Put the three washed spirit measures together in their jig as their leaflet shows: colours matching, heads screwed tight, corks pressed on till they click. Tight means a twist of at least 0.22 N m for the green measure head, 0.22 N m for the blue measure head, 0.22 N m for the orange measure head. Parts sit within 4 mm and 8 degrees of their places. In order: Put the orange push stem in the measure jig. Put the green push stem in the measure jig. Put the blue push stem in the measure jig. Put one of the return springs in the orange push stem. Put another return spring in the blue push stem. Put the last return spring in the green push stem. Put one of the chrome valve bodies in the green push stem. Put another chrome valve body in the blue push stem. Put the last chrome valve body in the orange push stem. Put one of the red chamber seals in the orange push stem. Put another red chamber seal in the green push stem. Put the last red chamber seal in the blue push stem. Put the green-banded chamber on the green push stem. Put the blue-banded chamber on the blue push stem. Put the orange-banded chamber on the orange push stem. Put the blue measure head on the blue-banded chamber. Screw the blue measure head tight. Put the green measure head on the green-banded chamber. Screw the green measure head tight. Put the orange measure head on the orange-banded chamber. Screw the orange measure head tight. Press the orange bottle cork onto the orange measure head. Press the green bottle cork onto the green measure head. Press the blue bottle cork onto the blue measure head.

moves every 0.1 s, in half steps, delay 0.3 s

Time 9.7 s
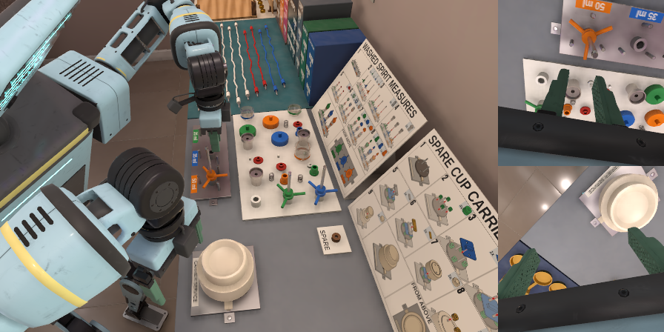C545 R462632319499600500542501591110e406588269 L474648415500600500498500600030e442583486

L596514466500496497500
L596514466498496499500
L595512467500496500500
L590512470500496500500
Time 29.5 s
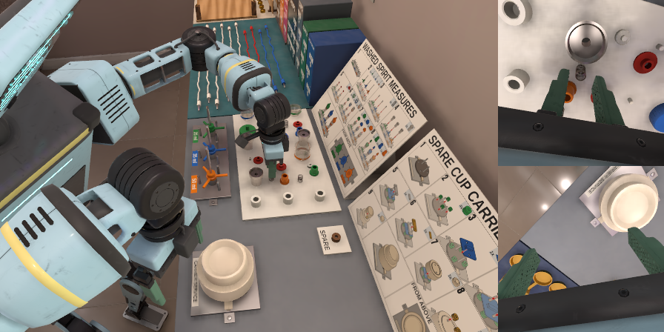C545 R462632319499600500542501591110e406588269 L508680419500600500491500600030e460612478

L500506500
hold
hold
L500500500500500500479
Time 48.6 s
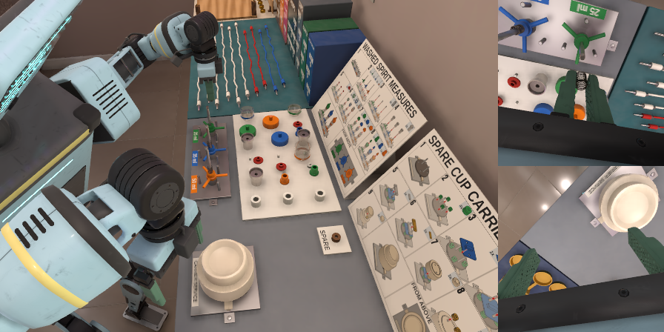C545 R462632319499600500542501591110e406588269 L463650474501600500492500600013e403628509

hold
hold
hold
L500512500
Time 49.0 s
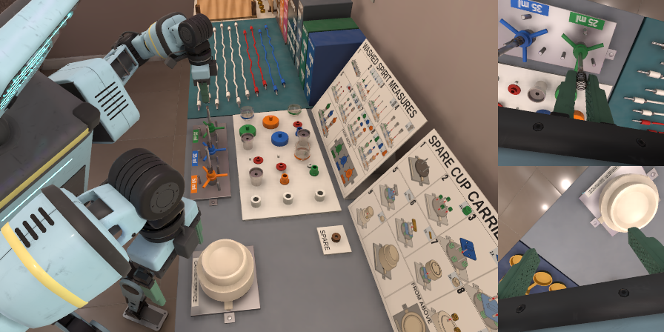C545 R462633319499600500542501591110e406588268 L460651473500600500492500600013e399627510

L500524500
L500524500
L500520500
L500528500
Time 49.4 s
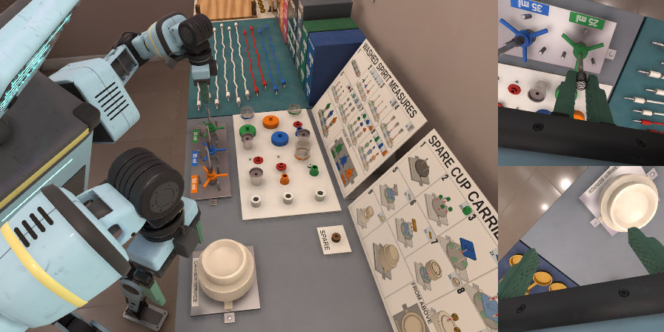C545 R462632319499600500542501591110e406588269 L460652473500600500492500600013e399627510

L500542500
L500558500
L498566499
L497556500
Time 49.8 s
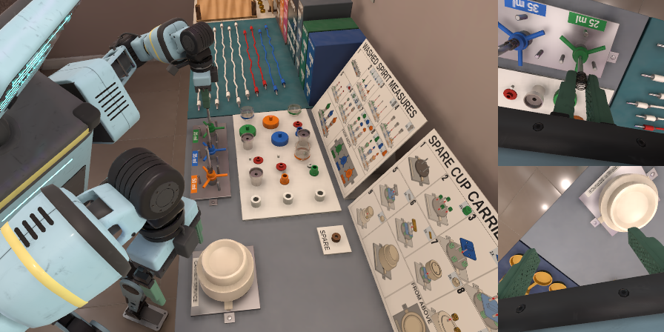C545 R462632319499600500542501591110e406588269 L460659473500600500492500600013e396628510

L500538500
L500522500
L500512500
L500506500
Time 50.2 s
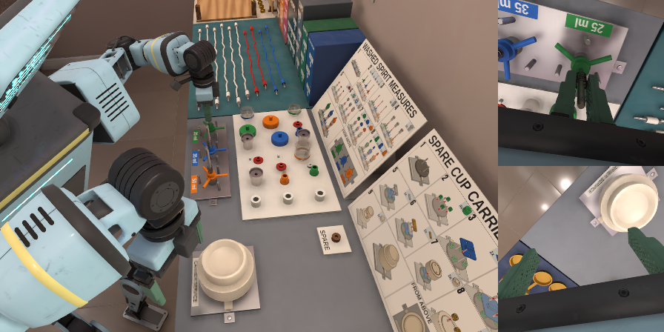C545 R462632319499600500542501591110e406588269 L460670473500600500492500600013e393630509

Le499492502
hold
hold
L500498500500500500510
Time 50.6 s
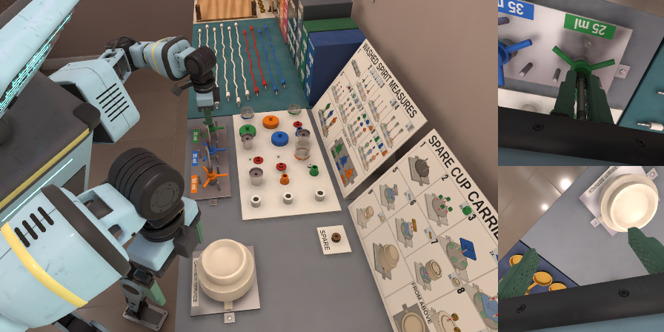C545 R462632319499600500542501591110e406588269 L460674473500600500492500600013e393630509

L500500500
hold
hold
L500496500
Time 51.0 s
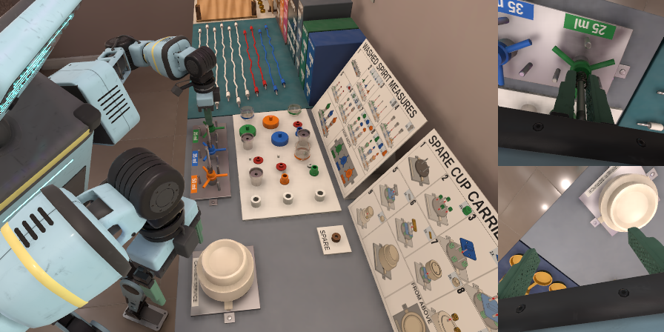C545 R462632319499600500542501591110e406588269 L460674473500600500492500600020e393629510

L500480500
L500458500
L500432500
L506418499500502500500
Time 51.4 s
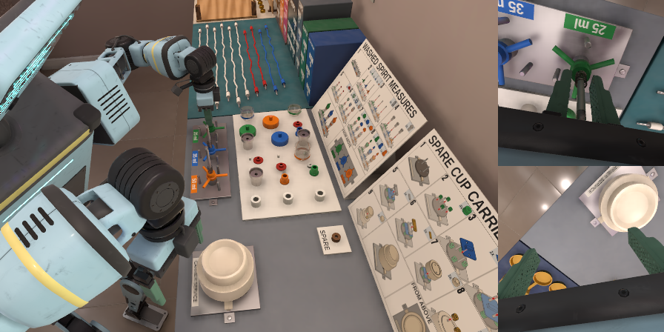C545 R462632319499600500542501591110e406588269 L460673473500600500492500600023e393629510

L521428497500506500500
L540454492500512500510
L563484487500518500500
L580508486500522500516e569474492
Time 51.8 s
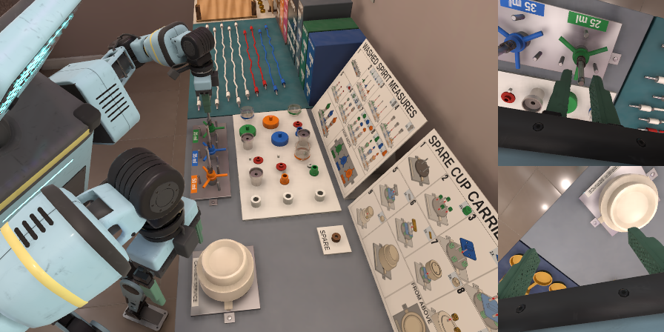C545 R462632319499600500542501591110e406588269 L461658473500600500493500600023e396628510

L592524483500528500500e577470486
L602528481500530500510
L605530480500530500500
L605530480501530498500
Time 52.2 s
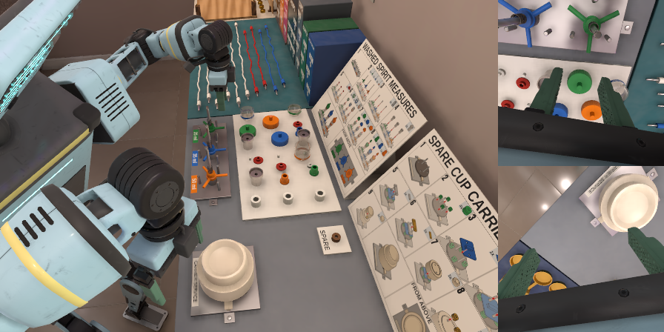C545 R462632319499600500542501591110e406588269 L476655470500600500508500600045e410624509

L605532480500532497500
L605530480500532497500
L605530480501530498500
L605530480501530498500
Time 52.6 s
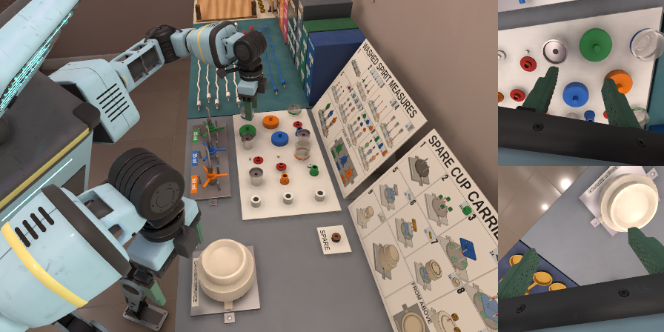C545 R462632319499600500542501591110e406588269 L498662466499600500530500595055e429619503

L605532480498532499500
L601530482498530499500
L581524487501522498500
L555514491503516497500
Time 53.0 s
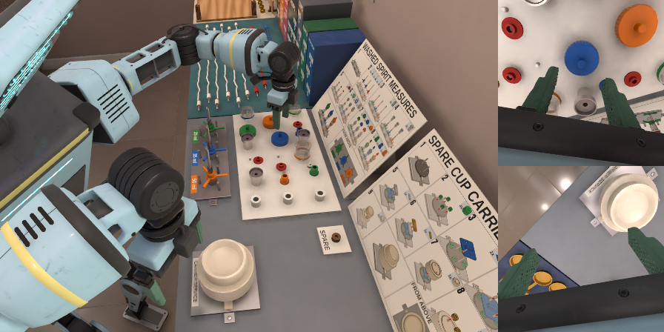C545 R462632319499600500542501591110e406588269 L524669461499600499554501584055e452614488

L527508496
L508502499500502497500
hold
hold
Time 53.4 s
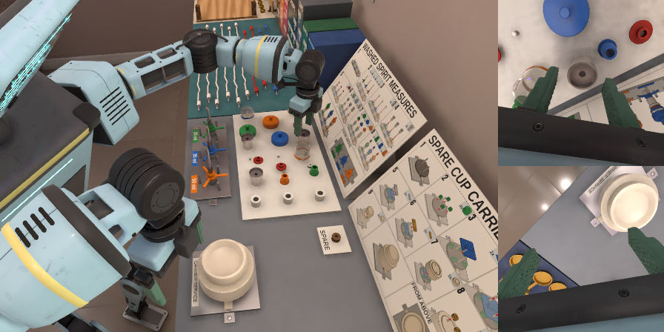C545 R463632319499600500542501591110e406588269 L536673458499600500564500576055e461614477

L502514501
L500528500e501496498
L499532502
L500526500
